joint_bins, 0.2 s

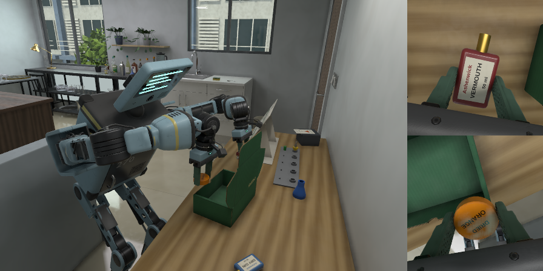R joints 144 12 -94 83 111 -95 69, 517 -19 142, -3 -3 -100, 2 -100 3, 57. L joints 144 64 -95 113 93 -90 50, 508 328 117, 22 0 -97, 1 -100 0, 49. Torso joints 299. Base. Camera 992 -672 614, -55 76 -35, 80 59 2

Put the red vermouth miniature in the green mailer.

131 105 134 117 131 128 154 122 129 123 132 133 131 127 124 101 128 128 128 128
